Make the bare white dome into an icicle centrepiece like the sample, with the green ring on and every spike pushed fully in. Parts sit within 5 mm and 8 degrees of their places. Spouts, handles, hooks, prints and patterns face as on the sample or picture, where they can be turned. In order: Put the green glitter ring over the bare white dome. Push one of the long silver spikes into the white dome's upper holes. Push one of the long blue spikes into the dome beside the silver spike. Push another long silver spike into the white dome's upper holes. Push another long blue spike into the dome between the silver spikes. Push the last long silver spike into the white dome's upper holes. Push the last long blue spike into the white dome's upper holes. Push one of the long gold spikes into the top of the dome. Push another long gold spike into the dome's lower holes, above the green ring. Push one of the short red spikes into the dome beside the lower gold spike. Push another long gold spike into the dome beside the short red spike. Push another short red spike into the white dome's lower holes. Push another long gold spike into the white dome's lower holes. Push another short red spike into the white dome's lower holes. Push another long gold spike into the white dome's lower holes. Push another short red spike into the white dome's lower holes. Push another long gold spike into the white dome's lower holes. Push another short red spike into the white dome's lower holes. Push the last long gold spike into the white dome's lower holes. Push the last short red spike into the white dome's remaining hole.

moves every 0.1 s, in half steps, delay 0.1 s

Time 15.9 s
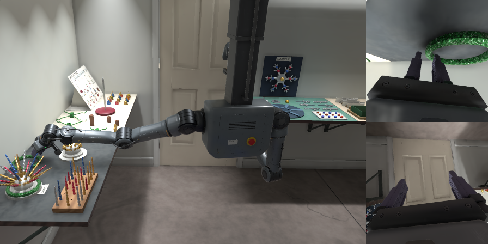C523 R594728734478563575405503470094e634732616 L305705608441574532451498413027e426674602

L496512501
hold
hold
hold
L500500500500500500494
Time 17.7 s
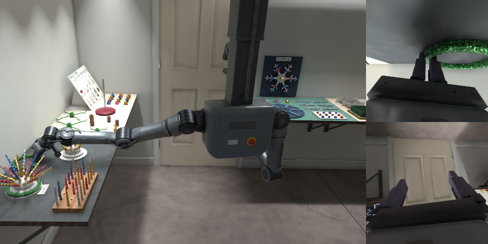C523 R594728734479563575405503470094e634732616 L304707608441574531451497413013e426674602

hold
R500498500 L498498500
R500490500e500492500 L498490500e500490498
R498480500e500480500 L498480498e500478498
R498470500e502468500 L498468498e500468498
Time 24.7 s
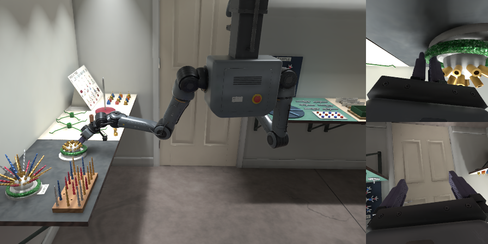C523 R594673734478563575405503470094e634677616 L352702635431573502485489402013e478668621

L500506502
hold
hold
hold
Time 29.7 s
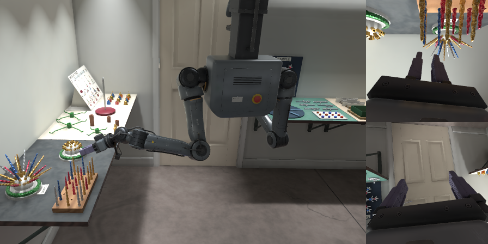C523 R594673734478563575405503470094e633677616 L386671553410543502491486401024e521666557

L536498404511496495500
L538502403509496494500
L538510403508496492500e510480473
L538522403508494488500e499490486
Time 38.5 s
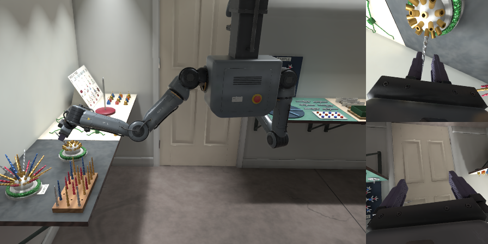C523 R594673734478563575405503470094e633677616 L347673600446575538485536408023e453646559

L537474400486486509500e552498437
L530478395486486509500
L525484394486486509500
L521486391486486509500
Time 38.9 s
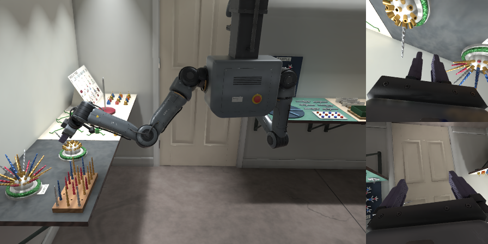C523 R594673734478563575405503470094e633677616 L354667578438575524493525403023e464646547

L518488389486488509500
L516488390487488507500
L512490391489488505500
L512490389488488503500
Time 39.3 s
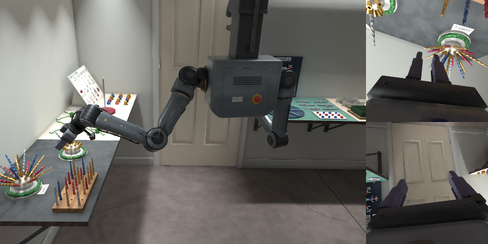C523 R594673734478563575405503470094e633677616 L358664554432572510501515401023e473645540

L514494388490488500500
L516500390493488497500
L519510393494488491500
L524522398495488485500
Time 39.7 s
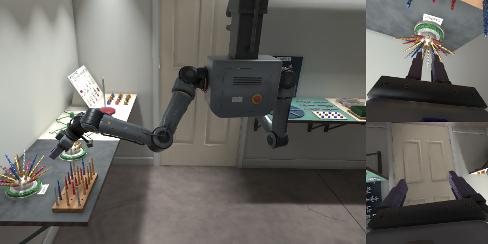C523 R594673734478563575405503470094e633677616 L361664529432574500510509401023e477640533

L530546415497488476500
L537570436500488471500
L534586462500488471500
L531592483500488473500
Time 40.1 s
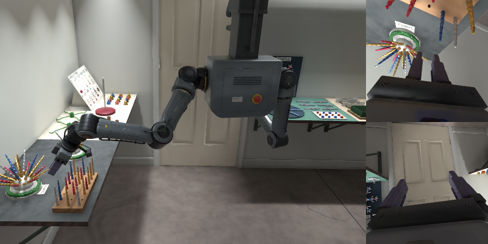C523 R594673734478563575405503470094e633677616 L368676512447584493520504402023e475634530

L520582496500490480500
L508564500497494488500
L502546500
L498532498500498498500
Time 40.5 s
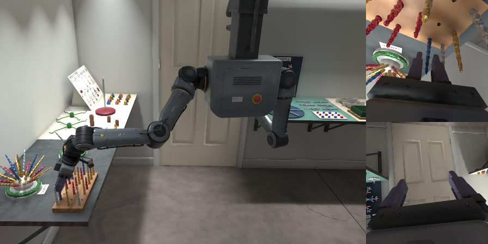C523 R594673734479563575405503470094e634677616 L371692511459590489526500403023e473636532

L498518498
hold
L500500500
hold
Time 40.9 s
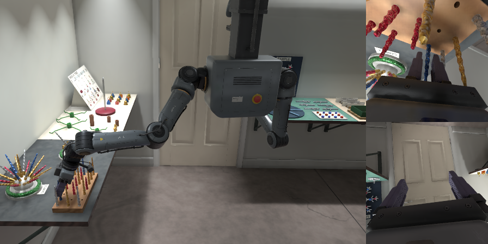C523 R594673734479563575405503470094e634677616 L371695511459591489527500404023e472636533

hold
hold
L500500500500500500477
hold
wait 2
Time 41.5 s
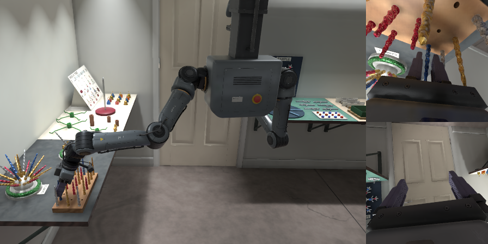C523 R594673734479563575405503470094e634677616 L371695511459591489527500404016e472636533

hold
hold
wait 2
L500482500e498500502
L499462504500500502500
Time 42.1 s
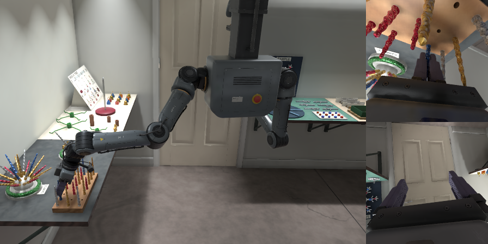C523 R594673734479563575405503470094e634677616 L371695511459591489527500404010e472636533

L490448529508500507500
L482444557516502509500
L476454585519502512500
L472468603520502514500
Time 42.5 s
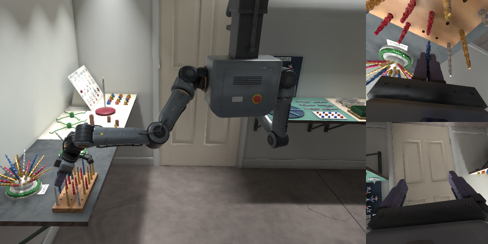C523 R594673734479563575405503470094e634677616 L368684519455589496526509404010e471638535

L470482611519502512500
L468490612519504510500e488526527
L468494612516502509500e488518521
L471498611518502508500
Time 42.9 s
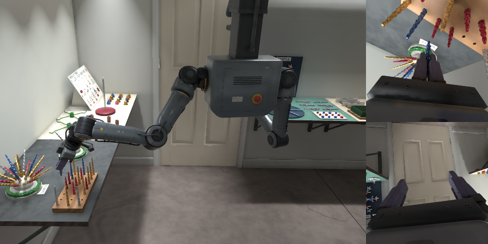C523 R594673734479563575405503470094e634677616 L362680543447584509523524406010e469643540

L474502612518502506500
L474502614519502502500
L472500613518502500500
L473496610518502498500
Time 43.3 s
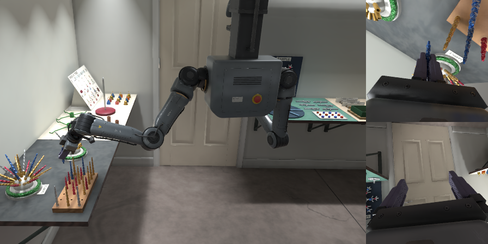C523 R594673734479563575405504470094e634677616 L357680568445581521521537410010e464648549

L479490609517500494500e461490527
L484486602516500490500e457470510
L488482585514502491500e459460499
L492480565512502489500e464456494
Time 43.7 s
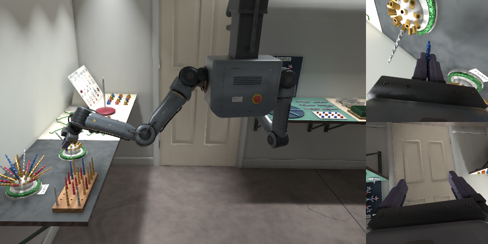C523 R594673734479563575405503470094e634677616 L352678592449580531523547415010e455643553

L497486544506502490500e470464494
L500494529503500493500e481478498
L501498514e492490500
L501498504502500500500
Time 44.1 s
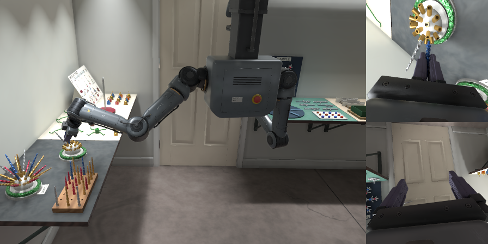C523 R594673734479563575405503470094e634677616 L352676601454582534525549417010e450637552

hold
hold
L498508502
L497516505
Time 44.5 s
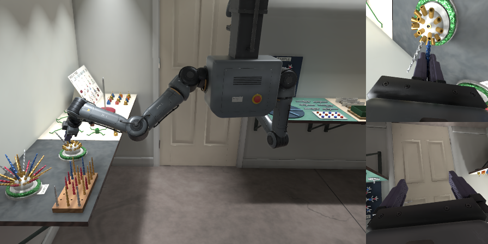C523 R594673734479563575405503470094e634677616 L352676601454582535525550417010e450638552

L497516507
L499512506
L499508506
L499510506
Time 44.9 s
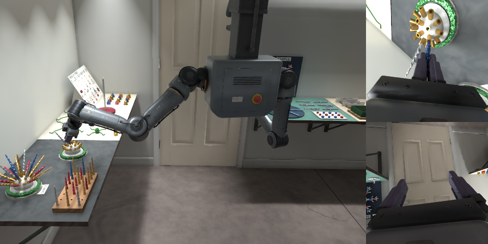C523 R594673734479563575405503470094e634677616 L352679602454582535525550417010e450639553

L500518508
L501524512
L502526510498500498500
L504522507
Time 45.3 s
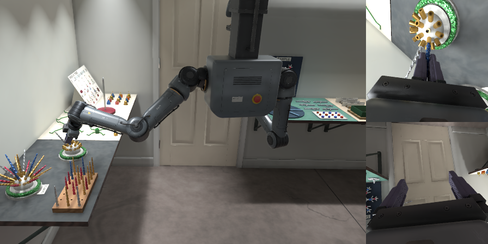C523 R594673734478563575405503470094e634677616 L351680603454581535525550417010e451639554

L505518505
L505514503
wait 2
L502508502500500498513
L500502500500500500500
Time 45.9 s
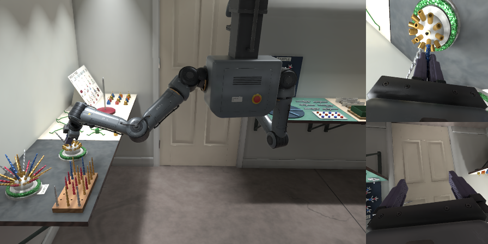C523 R594673734478563575405503470094e634677616 L351682604454582535525550417010e451640554

hold
hold
hold
hold
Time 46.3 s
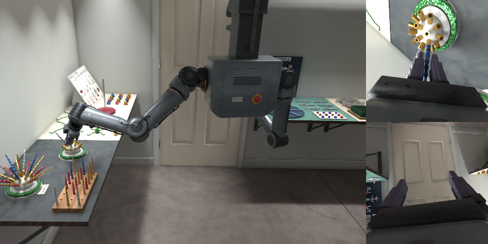C523 R594673734479563575405503470094e634677616 L351682604454582535525550417023e451640554

hold
hold
L507486494
L515470486
L525450474497498503500e511480467
